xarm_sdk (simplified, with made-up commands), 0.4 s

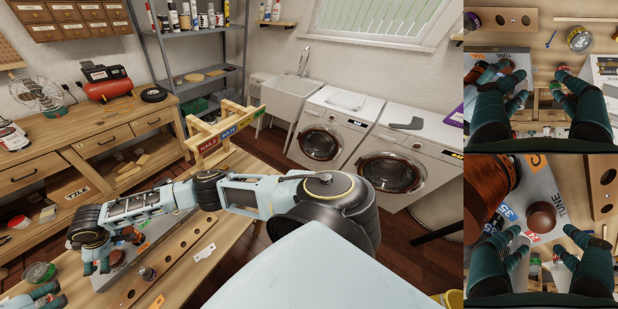R 496 134 91, 15 30 -94, -86 50 2, 63, tips 18 -38 131, 19 42 131, -19 29 130, -19 -28 130. L 422 236 184, 33 0 -94, -1 100 0, 42, tips 18 29 131, 19 -29 131, -19 -28 131, -19 29 131. Base. Camera 110 -57 680, 49 -52 -70, -73 -69 0
right.set_servo_cartesian([496.4, 134.2, 91.2, 178.6, 19.3, -120.7])
right.set_gripper_position(479)
right.move_thumb(18.0, -37.5, 130.8)
right.move_index(18.6, 41.6, 131.0)
right.move_middle(-18.6, 28.6, 130.1)
right.move_ring(-18.6, -27.8, 129.9)
left.set_servo_cartesian([421.6, 235.6, 183.9, -179.9, 19.2, -179.7])
left.set_gripper_position(317)
left.move_thumb(18.4, 28.7, 130.9)
left.move_index(18.6, -29.2, 131.3)
left.move_middle(-18.6, -28.4, 131.0)
left.move_ring(-18.6, 28.9, 130.9)
base.move(0.0, 0.0, 0.0)

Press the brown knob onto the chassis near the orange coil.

right.set_servo_cartesian([494.8, 135.4, 96.6, 178.5, 19.3, -120.7])
right.set_gripper_position(417)
right.move_thumb(18.1, -36.0, 131.3)
right.move_index(18.6, 35.3, 131.0)
right.move_middle(-18.6, 35.4, 130.9)
right.move_ring(-18.6, -35.2, 131.0)
left.set_servo_cartesian([421.4, 235.6, 183.9, -180.0, 19.2, -179.7])
left.move_thumb(18.9, 28.1, 130.7)
left.move_index(18.6, -29.1, 131.4)
left.move_middle(-18.6, -28.8, 131.0)
left.move_ring(-18.6, 29.1, 130.9)
